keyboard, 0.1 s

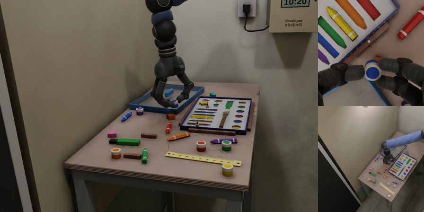R 38 379 1127, 10 99 5, -89 12 -44, 18, tips 0 -21 158, 15 20 160, -15 19 160. Base. Camera 437, -2 32 95, 100 5 0

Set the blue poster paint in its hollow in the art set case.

> d22 s9 q5 x14
